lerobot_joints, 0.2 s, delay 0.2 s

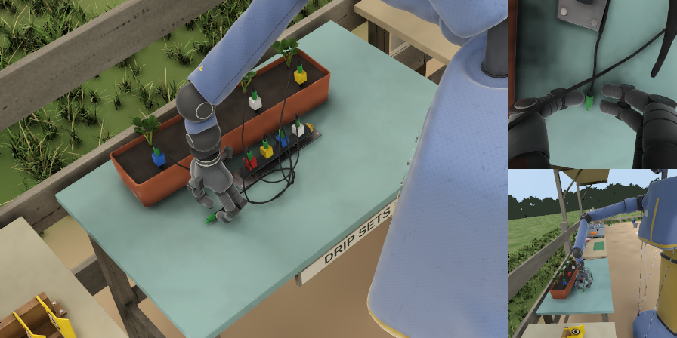R joints 83 24 -123 89 -53 -6 -23, 747 -124 20, 1 2 -100, -100 5 0, 24, tips 0 -24 158, 15 23 160, -15 23 160. Torso joints 916. Base. Camera -219 844 1622, 44 -52 -73, -82 -56 -10
{"j1.pos": 82.8, "j2.pos": 24.2, "j3.pos": -123.1, "j4.pos": 88.6, "j5.pos": -52.6, "j6.pos": -5.8, "j7.pos": -22.6, "grip.pos": 16, "thumb_x.pos": 0.0, "thumb_y.pos": -24.0, "thumb_z.pos": 158.3, "index_x.pos": 15.2, "index_y.pos": 23.0, "index_z.pos": 160.0, "middle_x.pos": -15.2, "middle_y.pos": 22.8, "middle_z.pos": 159.8, "t1.pos": 915.9, "forward.pos": 0.0, "left.pos": 0.0, "turn_left.pos": 0.0}

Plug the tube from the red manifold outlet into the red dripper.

{"j1.pos": 82.1, "j2.pos": 23.9, "j3.pos": -123.0, "j4.pos": 87.5, "j5.pos": -52.3, "j6.pos": -5.8, "j7.pos": -22.5, "grip.pos": 16, "thumb_x.pos": 0.0, "thumb_y.pos": -24.2, "thumb_z.pos": 159.1, "index_x.pos": 15.2, "index_y.pos": 23.0, "index_z.pos": 160.1, "middle_x.pos": -15.2, "middle_y.pos": 23.1, "middle_z.pos": 159.6, "t1.pos": 915.9, "forward.pos": 0.0, "left.pos": 0.1, "turn_left.pos": 0.0}
